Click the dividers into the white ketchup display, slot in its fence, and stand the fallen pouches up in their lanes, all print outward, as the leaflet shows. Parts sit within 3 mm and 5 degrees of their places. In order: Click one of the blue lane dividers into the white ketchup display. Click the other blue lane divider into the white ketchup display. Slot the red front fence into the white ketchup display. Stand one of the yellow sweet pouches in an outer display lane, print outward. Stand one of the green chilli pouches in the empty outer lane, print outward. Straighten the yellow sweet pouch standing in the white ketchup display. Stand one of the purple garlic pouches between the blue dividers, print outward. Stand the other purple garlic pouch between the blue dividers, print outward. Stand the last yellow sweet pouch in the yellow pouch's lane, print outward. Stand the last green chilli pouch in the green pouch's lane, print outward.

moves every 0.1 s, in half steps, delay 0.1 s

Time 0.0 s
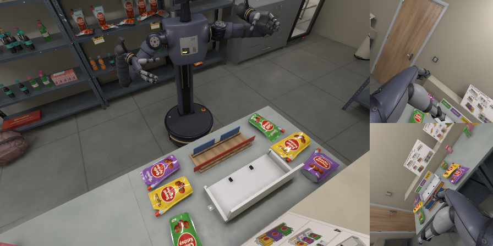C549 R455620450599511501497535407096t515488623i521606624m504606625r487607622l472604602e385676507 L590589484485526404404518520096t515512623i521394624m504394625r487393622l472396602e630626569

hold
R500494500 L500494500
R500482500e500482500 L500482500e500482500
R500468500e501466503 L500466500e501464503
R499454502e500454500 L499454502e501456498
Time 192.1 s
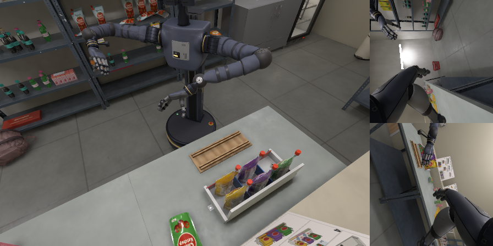C549 R367636471480583448580484443096t515481619i521613620m504613622r487614617l472611598e356618583 L471666414469563429592500460096t515519618i521388622m504387621r487386618l472388597e583612446

R493502500 B524500453
B530499443
B535498433
B538498427
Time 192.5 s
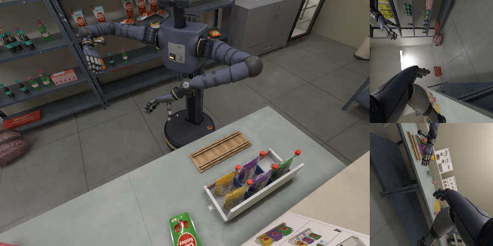C549 R353636478474583451573484434096t515481619i521613620m504613622r487614617l472611598e356618591 L450666409461564433586500450096t515519618i521388622m504387621r487386618l472388597e565612428

R497502501 L497500501 B541497423
B544497419
B545496417
R499500502 L497500501 B544496418
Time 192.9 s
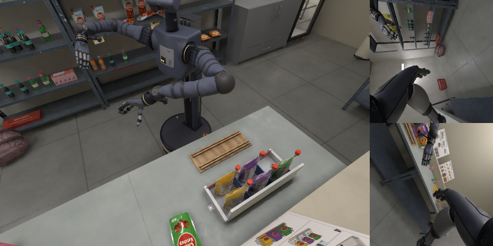C549 R332636495464583458557484419096t515481619i521613620m504613622r487614617l472611598e359619604 L411666407447564444573500432096t515519618i521388621m504387621r487386618l472388597e527612400

B543496421
B541497428
B537497434
B533497441
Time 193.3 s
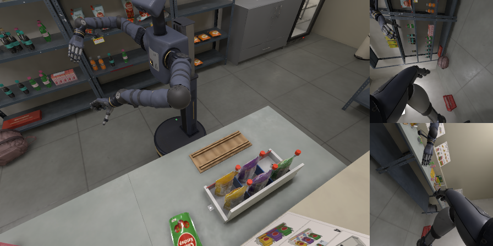C549 R313636518455583467537484408096t515481619i521613620m504613622r487614617l472611598e365619618 L370666414436564457556500417096t515519618i521388621m504387621r487386618l472388597e481611380

R503500499 B528498450
L504498501 B522498463
R503498499 B516498474
R504496498 B509499485
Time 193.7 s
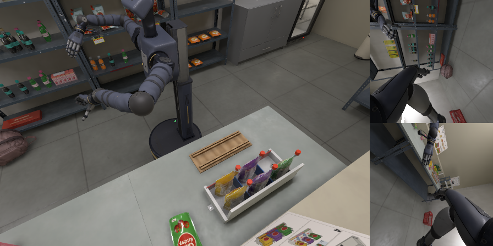C549 R304636535451583474522483404096t515481619i521613620m504613622r487614617l472611598e371619626 L343667424430564468542500409096t515519618i521388621m504387621r487386618l472388597e449611373

L504498498
R504498498 B501499504
B502499509
B503499514
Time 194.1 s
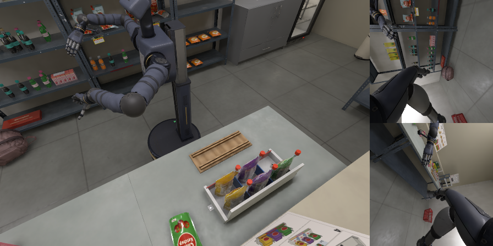C549 R302636538450583476520484403096t515481619i521613620m504613622r487614617l472611598e371618627 L340666425429564469540500408096t515519618i521388621m504387621r487386618l472388597e444611372

B504499519
B505499524
R501500498 L503500499 B506499528
L504500498 B507499533
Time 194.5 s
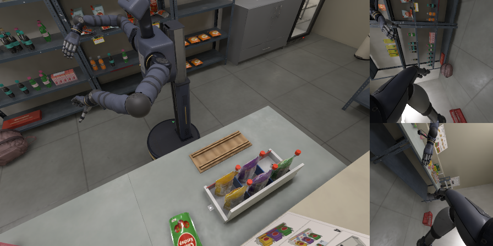C549 R299636529451583473525484405096t515481619i521613620m504613622r487614617l472611598e364618622 L343666419431564466545500411096t515519618i521387621m504387621r487386618l472388597e450611371

B508499538
R499500497 B510499543
B511499547
B511499552
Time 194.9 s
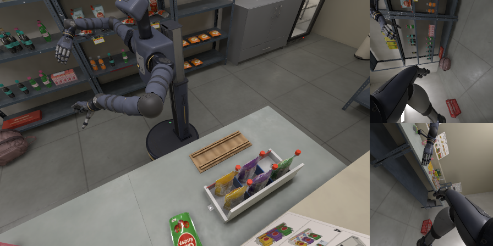C549 R296636511454583468535484408096t515481619i521613620m504613622r487614617l472611598e350618610 L351666406435564459554500416096t515519618i521387621m504387621r487386618l472388597e462612370

B512500557
B513500561
L501500498 B514500565
R499500497 B515500569
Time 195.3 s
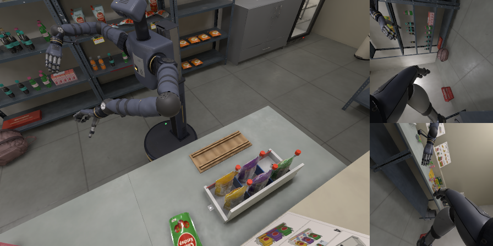C549 R293636480461583460551484415096t515481619i521613620m504613622r487614617l472611598e326618584 L366666387443564448568500427096t515519618i521387621m504387621r487386618l472388597e484611372

B516500573
B517500577
B517500580
L503500499i500497498 B518501583
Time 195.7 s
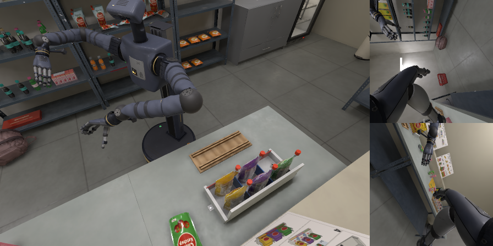C549 R296636450468583454565484426096t515481619i521613620m504613622r487614617l472611598e312618562 L384666371453564439580500440096t515519618i521387621m504387621r487386618l472388597e501611376

B519501586
B519501588
B519501590
R503498499 B520501592
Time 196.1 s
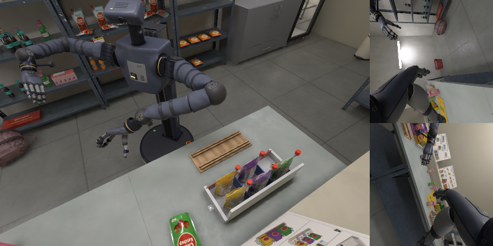C549 R308636411480583448580484443096t515481619i521613620m504613622r487614617l472611598e297618524 L412666355469564429592500460096t515519618i521388622m504387621r487386618l472388597e524611388

B520501593
B520502595
B520502595
B521502594
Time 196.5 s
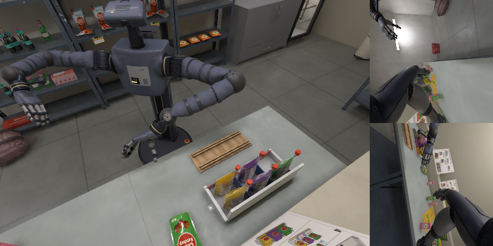C549 R331636374494583445592484465096t515481619i521613620m504613622r487614617l472611598e292618480 L446666346488564424599500485096t515519618i521388622m504387621r487386618l472388597e546611406

B521502594
B521502595
B520502593
B520502592
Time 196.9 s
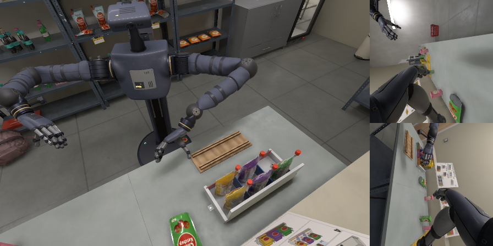C549 R369636339511583445598484494096t515481619i521613620m504613622r487614617l472611598e302618423 L487666347511564424599500515096t515519618i521388622m504387621r487386618l472388597e566611437

B520502590
B520502589
B519502587
B519502585
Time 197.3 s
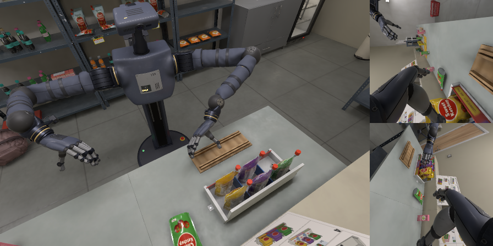C549 R404636321523583449597484516096t515481619i521613620m504613622r487614617l472611598e316618393 L517666355528564428593500537096t515519618i521388622m504387621r487386618l472388597e573611458

B519502581
B518502579
B517502576
B516502572
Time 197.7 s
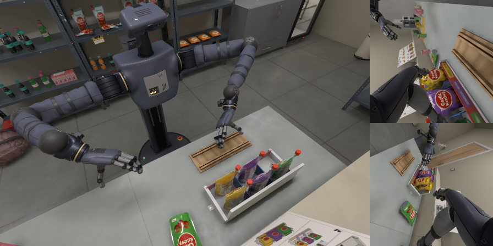C549 R444636311534583456591484539096t515481619i521613620m504613622r487614617l472611598e342618360 L546666372544564437581500558096t515519618i521388622m504387621r487386618l472388597e576611484

B516502568
R497500501 B515502565
L498500499 B514502561
B513501556
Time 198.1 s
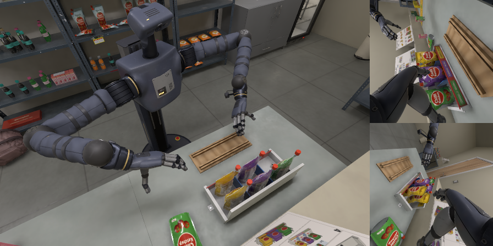C549 R480636311543583464580484557096t515481619i521613620m504613622r487614617l472611598e370618337 L567666391557564448568500574096t515519618i521388622m504387621r487386618l472388597e573611508

B512501552
B511501549
B511501545
B510501540
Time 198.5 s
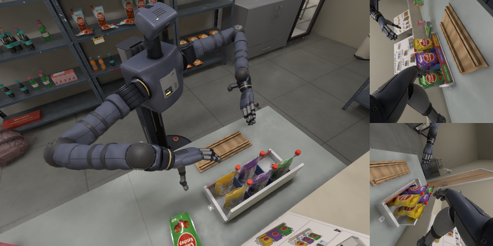C549 R508636315548583472570484570096t515481619i521613620m504613622r487614617l472611598e395618324 L580666409564564458555500584096t515519618i521388622m504387621r487386618l472388597e567612525

R498500499 B508501536
B507501532
L498498499 B506501527
R497498501 B505501522
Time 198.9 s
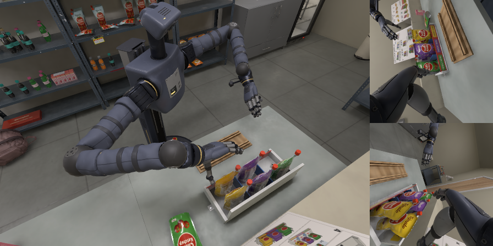C549 R526636321551583477562484577096t515481619i521613620m504613622r487614617l472611598e413618317 L588666422569564465545500589096t515519618i521388622m504387621r487386618l472388597e561612536

B504501517
L498500499 B503501513
R498500499 B502501508
L498498499
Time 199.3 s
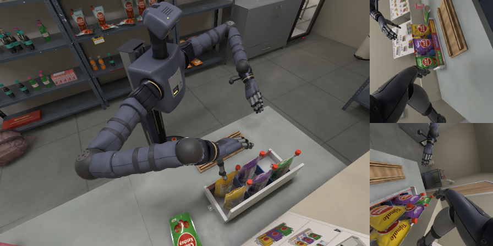C549 R535636325552583480557484580096t515481619i521613620m504613622r487614617l472611598e422618314 L591666429571564469540500592096t515519618i521388622m504387621r487386618l472388597e559612541

hold
hold
hold
hold
